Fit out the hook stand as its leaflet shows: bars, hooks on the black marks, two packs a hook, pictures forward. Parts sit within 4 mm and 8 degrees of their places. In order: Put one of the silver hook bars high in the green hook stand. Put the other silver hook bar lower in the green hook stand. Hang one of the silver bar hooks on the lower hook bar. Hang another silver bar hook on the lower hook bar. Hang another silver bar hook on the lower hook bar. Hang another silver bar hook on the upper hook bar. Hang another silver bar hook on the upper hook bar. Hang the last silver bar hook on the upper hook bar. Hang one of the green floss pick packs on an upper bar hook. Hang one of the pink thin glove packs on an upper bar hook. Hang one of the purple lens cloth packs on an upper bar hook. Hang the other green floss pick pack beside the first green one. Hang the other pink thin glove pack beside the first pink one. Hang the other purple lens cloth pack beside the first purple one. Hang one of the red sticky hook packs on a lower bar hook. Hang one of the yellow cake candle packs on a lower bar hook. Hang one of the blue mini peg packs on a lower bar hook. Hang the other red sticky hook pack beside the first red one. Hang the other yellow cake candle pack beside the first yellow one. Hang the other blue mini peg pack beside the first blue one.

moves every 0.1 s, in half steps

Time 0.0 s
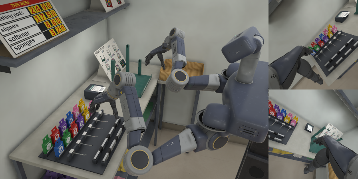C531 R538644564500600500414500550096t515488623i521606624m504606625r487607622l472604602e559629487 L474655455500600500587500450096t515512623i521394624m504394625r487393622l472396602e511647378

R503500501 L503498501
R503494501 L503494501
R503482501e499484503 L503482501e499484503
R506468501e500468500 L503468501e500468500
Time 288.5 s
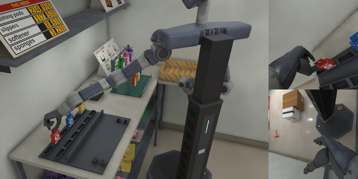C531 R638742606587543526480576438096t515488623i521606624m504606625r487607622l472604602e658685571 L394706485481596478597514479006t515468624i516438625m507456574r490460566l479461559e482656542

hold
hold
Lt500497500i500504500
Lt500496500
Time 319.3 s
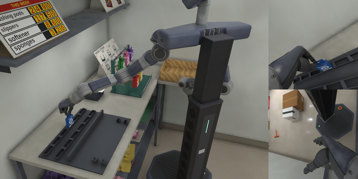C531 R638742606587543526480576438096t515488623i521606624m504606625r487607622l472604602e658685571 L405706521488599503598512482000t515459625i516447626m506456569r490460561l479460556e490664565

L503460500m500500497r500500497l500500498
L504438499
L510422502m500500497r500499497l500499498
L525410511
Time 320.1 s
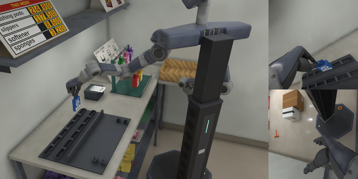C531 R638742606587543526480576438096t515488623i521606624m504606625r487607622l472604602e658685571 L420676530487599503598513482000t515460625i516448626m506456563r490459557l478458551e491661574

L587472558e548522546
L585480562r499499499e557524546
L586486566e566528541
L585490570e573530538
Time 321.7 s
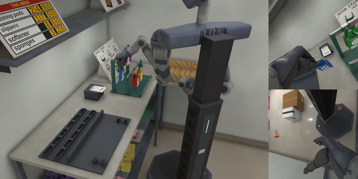C531 R638742606587543526480576438096t515488623i521606624m504606625r487607622l472604602e658685571 L485661599488599503598512482000t515460625i516448626m506455563r490457556l478458551e557677587

L567480580e545486504
L567480580e559474511
L567482580e563470510
L569484580e566468507
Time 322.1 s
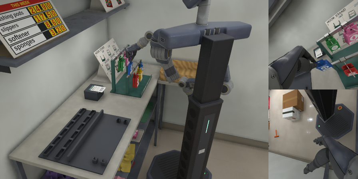C531 R638742606587543526480576438096t515488623i521606624m504606625r487607622l472604602e658685571 L498657615488599503598512482000t515460625i516448626m506455563r490457556l478458551e570672588

L569486580e555470506
L568490581e538476505
L567494580e528478505
L567498580
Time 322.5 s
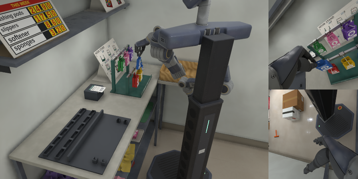C531 R639742607587543526480576438096t515488623i521606624m504606625r487607622l472604602e658685571 L516655636488599502598512482000t515460625i516448626m506455563r490457556l478458551e579666589

L567502580
L568508579
L567514580
L562522581
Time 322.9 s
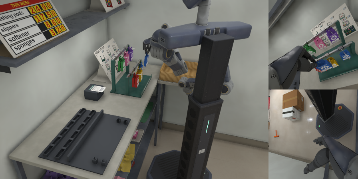C531 R639742607586543526480576438096t515488623i521606624m504606625r487607622l472604602e658685571 L531658654488599502598512482000t515460625i516448626m506455563r490457556l478458551e583662592

L557532580e512478514
L548546577e506482513
L540560570502502499500e497488513
L524576563e489498512
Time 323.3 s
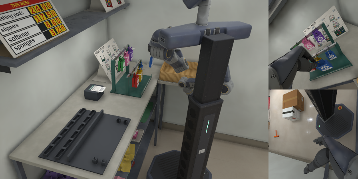C531 R639742607586543526480576438096t515488623i521606624m504606625r487607622l472604602e658685571 L541669672488599502597512482000t515460625i516448626m506455563r490457556l478458551e584657595

L508586553e482504510
L491588536e478512505
L481582524e471520503
L479562512e473520502
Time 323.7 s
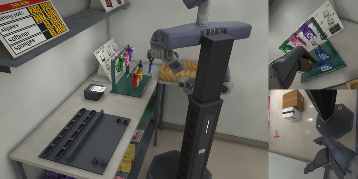C531 R639743607586543526480576438096t515488623i521606624m504606625r487607622l472604602e658685571 L540688680488599502598512482000t515460625i516448626m506455563r490457556l478458551e579659597

L483542504t501489496i501509497
L490520501
L496506498
hold
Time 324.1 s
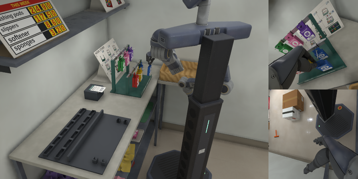C531 R639742607586543526480576438096t515488623i521606624m504606625r487607622l472604602e658685571 L538692681488599503598512482000t515459625i516448626m506455563r490457556l478458551e577661597

hold
hold
hold
L497498497
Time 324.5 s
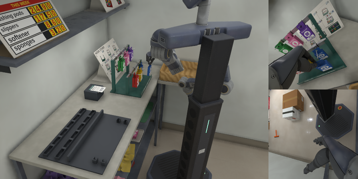C531 R639742607587543526480576438096t515488623i521606624m504606625r487607622l472604602e658685571 L538692681488599503598512481000t515459625i516447626m506455563r490457556l478458551e577661597

L496498495
hold
hold
hold
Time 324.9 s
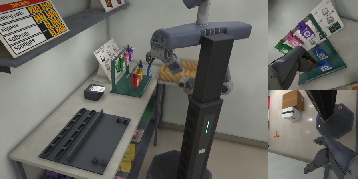C531 R639742607586543526480576438096t515488623i521606624m504606625r487607622l472604602e658685571 L538692680488599503598512481000t515459625i516447626m506455563r490457556l478458551e576662596

L487500500503498495500
L476502502505496491500
L476502502
L480502504
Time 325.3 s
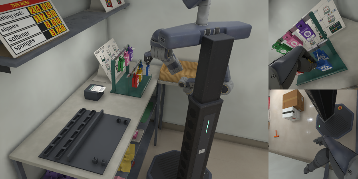C531 R639742607587543526480576438096t515488623i521606624m504606625r487607622l472604602e658685571 L533693681492600505598508483000t515459625i516447626m506455563r490457556l478458551e575661597

L480504504
L478506502
L473504505
L468502508
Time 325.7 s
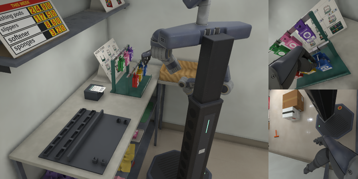C531 R639742607586543526480576438096t515488623i521606624m504606625r487607622l472604602e658685571 L528694683492600504598508483000t515459625i516447626m506455563r490457556l478458551e573661599

L474502506500502497500
L483504501
L492502499500502497500
Lt503489496
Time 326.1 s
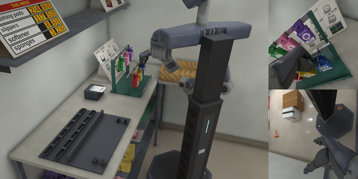C531 R639742607586543526480576438096t515488623i521606624m504606625r487607622l472604602e658685571 L525695684495600504598506482000t515459625i516447626m506455563r490457556l478458551e571661601

hold
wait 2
L500498497
hold
Lt501491497i501507498
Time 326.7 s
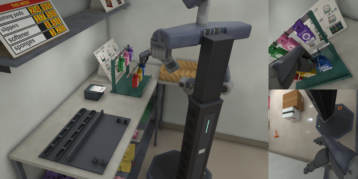C531 R639742607587543526480576438096t515488623i521606624m504606625r487607622l472604602e658685571 L525695684495600504598506482000t515459625i516447626m506455563r490457556l478458551e571661600

Lt500497499i500502499
Lt500501500i500499500
Lt501502500i500498500
Lt500502499i499495500
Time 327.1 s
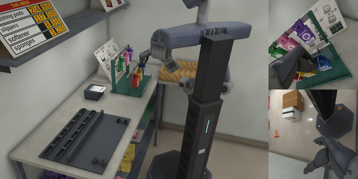C531 R639742607586543526480576438096t515488623i521606624m504606625r487607622l472604602e658685571 L525695684495600504598506482000t515462625i517448626m506455563r490457556l478458551e571661600

Lt500503499i499493500
Li499490500m500501505r500502503l500502504
Lt500501500i500495499m500502507r500503504l500501503
L500498497i500498499m500501505r500502506l501502506
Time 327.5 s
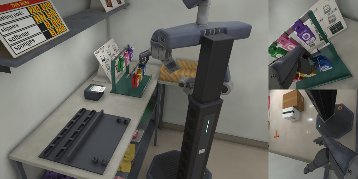C531 R639742607586543526480576438096t515488623i521606624m504606625r487607622l472604602e658685571 L525695684495600504598506482001t515465624i516441626m506457567r490459559l478460553e571661600

L500490497t500499500i500501500m500502504
L500482497i500501500m500501503l500500503
L499476498i500501500m500500502r500500502l500500502
L502474499t500505500i499496500m500500502r500500502
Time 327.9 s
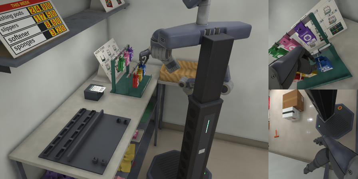C531 R639742607586543526480576438096t515488623i521606624m504606625r487607622l472604602e658685571 L525692684495600504598506482000t515464624i516442625m506458571r490460563l478460557e571660601

L504472499t500514500i499487500m500499502r500500502
L513468497t500521500i499479500r500500502l501500501
L531464497t500526500i500475500m500499501
L552460500t500527500i500474500m500499501
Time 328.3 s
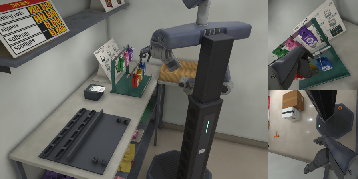C531 R639742607587543526480576438096t515488623i521606624m504606625r487607622l472604602e658685571 L529685684495600504598506482030t515484625i515421626m506457573r490460565l479461559e573658602

L567452509t500524500i500477500l500500501e529466510
L571448514t500519498i500482498e530456517
L565450519i500490498
L554454520
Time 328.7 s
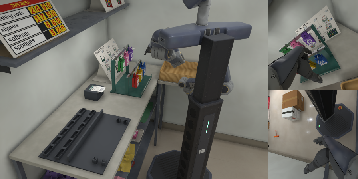C531 R639742607586543526480576438096t515488623i521606624m504606625r487607622l472604602e658685571 L544674687494600504598506482069t515510623i515395624m507456574r490460566l479461560e579649605

L540464514
L528476505
L516488500
hold
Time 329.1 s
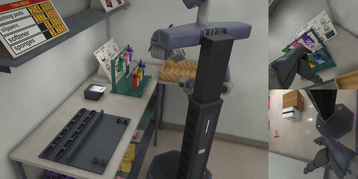C531 R639742607586543526480576438096t515488623i521606624m504606625r487607622l472604602e658685571 L551669690494600504598506482071t515512623i515394624m507456574r490460566l479461560e580644607

hold
hold
hold
hold
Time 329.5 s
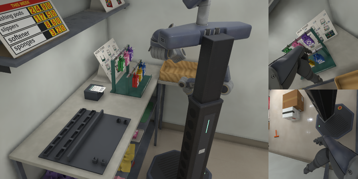C531 R639742607586543526480576438096t515488623i521606624m504606625r487607622l472604602e658685571 L551669690495600504598506482071t515512623i515394624m507456574r490460566l479461560e580644607

hold
hold
hold
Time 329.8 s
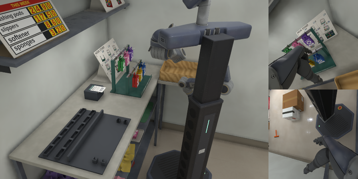C531 R639742607586543526480576438096t515488623i521606624m504606625r487607622l472604602e658685571 L551669690495600504598506482071t515512623i515394624m507456574r490460566l479461560e580644607

hold
hold
hold
hold
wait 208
done
